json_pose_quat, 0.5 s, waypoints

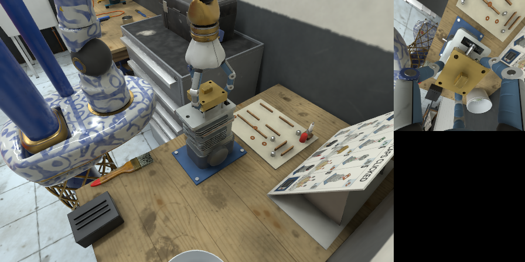R 259 -303 273, 0 -1 -100, 1 -100 1, 80, tips 0 -41 146, 46 25 147, -45 24 146. Base. Camera -11 -678 622, 36 58 -73, 82 -57 -4
{"arm": {"position": [0.259, -0.303, 0.273], "rotation": [0.003, 1.000, 0.007, 0.001], "gripper": 0.080, "thumb": [0.000, -0.041, 0.146], "index": [0.046, 0.025, 0.147], "middle": [-0.045, 0.024, 0.146]}, "base": [0.000, 0.000, 0.000]}

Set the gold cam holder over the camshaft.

{"arm": {"position": [0.260, -0.303, 0.262], "rotation": [0.009, 1.000, 0.002, 0.004], "gripper": 0.064, "thumb": [0.000, -0.034, 0.145], "index": [0.003, 0.018, 0.135], "middle": [-0.003, 0.016, 0.134]}}
